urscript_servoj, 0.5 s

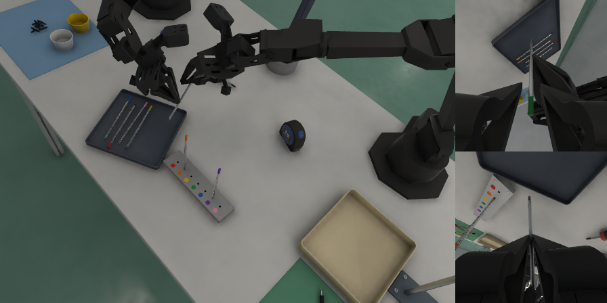R joints 36 33 69 41 73 -111, 418 -52 129, -25 59 -77, -73 -64 -25, 4. L joints 55 23 79 12 33 -58, 388 -47 174, 31 -65 -69, 88 -9 48, 24. Camera 785 295 713, -48 -25 -84, -63 77 14
servoj([0.6294, 0.5737, 1.2066, 0.7153, 1.2671, -1.9386]) # right
rq_move(241) # right
servoj([0.9678, 0.4092, 1.3762, 0.2087, 0.5699, -1.0080]) # left
rq_move(163) # left

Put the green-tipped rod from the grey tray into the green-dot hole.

servoj([0.6279, 0.5739, 1.2069, 0.7154, 1.2671, -1.9356]) # right
rq_move(255) # right
servoj([0.9667, 0.4114, 1.3756, 0.2124, 0.5651, -1.0102]) # left
rq_move(254) # left
